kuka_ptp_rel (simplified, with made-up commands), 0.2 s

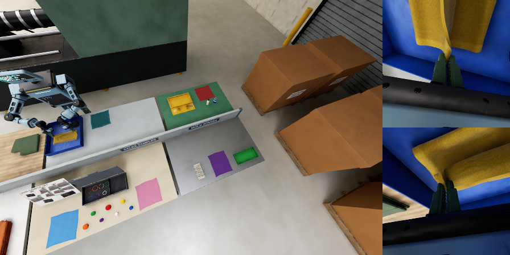R joints 78 36 -90 100 -137 75 -98, 518 -178 78, 42 -8 -90, 19 98 0, 4. L joints 87 20 -102 91 -131 74 -22, 523 82 78, 42 9 -90, -89 25 -38, 5. Torso joints 502. Base. Camera 1808 1298 1829, -40 20 -90, 35 93 6

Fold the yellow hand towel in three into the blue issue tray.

R: PTP_REL {A1 -1.86, A2 0.27, A3 -1.45, A4 1.99, A5 -3.55, A6 0.62, A7 3.17}
R: GRIP(6.1)
L: PTP_REL {A1 -1.56, A2 -0.08, A3 -1.36, A4 2.08, A5 -2.92, A6 1.03, A7 3.46}
L: GRIP(6.2)
